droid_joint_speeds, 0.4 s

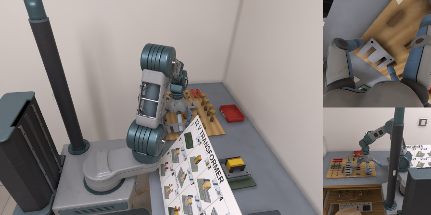R joints -7 -54 16 118 5 51 56, 394 285 47, 0 -11 -99, 100 2 0, 100, tips 0 -60 157, 124 0 138, 0 60 157, -124 0 138. Torso joints 578. Base. Camera 186 -508 764, 13 79 -60, 99 -15 2

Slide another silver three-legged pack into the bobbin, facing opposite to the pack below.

[0.00, 0.00, 0.06, 0.02, -0.01, -0.08, 0.01, 0.37, 0.000, 0.000, 0.000, 0.000, 0.000, 0.000, 0.000, 0.000, 0.000, 0.000, 0.000, 0.000, 0.000, 0.000, 0.000, 0.000]
